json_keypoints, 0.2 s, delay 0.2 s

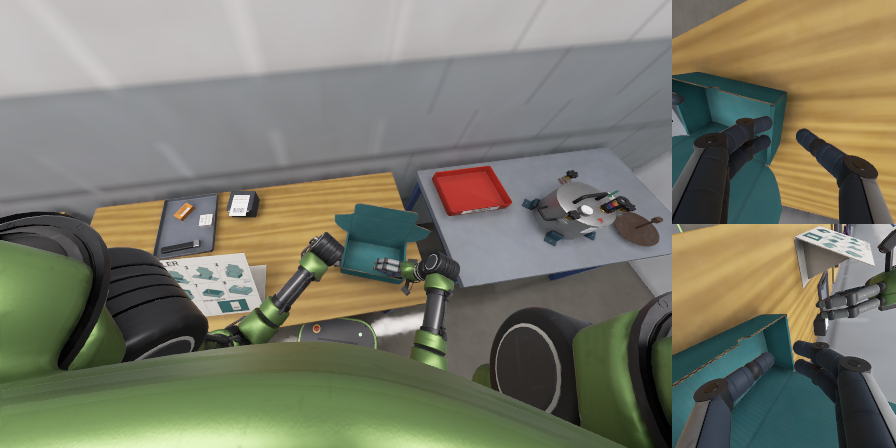R 361 -127 153, 17 85 -50, 10 49 87, 21, tips 0 -20 146, 12 18 147, -12 18 147. L 361 60 157, 17 -29 -94, 4 96 -29, 26, tips 0 22 145, 12 -21 147, -12 -22 147. Base. Camera 96 3 983, 46 6 -89, 12 -99 0
{"right": {"points": [339.8, -228.8, 212.6, 358.4, -136.7, 135.2, 362.6, -116.8, 170.6], "thumb": [0.0, -19.6, 145.6], "index": [11.5, 18.3, 146.5], "middle": [-11.5, 18.2, 146.7]}, "left": {"points": [341.2, 95.0, 269.7, 362.0, 82.5, 149.9, 360.1, 38.2, 163.1], "thumb": [0.0, 22.1, 145.3], "index": [11.5, -21.0, 146.8], "middle": [-11.5, -21.6, 146.8]}, "base": [0.0, 0.0, 0.000]}

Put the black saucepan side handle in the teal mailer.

{"right": {"points": [339.4, -228.2, 212.9, 358.1, -136.2, 135.4, 362.3, -116.3, 170.7], "index": [11.5, 17.6, 146.5], "middle": [-11.5, 18.5, 146.8]}, "left": {"points": [340.7, 95.5, 269.7, 361.6, 82.8, 149.9, 359.7, 38.7, 163.1], "index": [11.5, -20.3, 146.4], "middle": [-11.5, -21.2, 146.8]}, "base": [-27.0, 89.7, -0.221]}
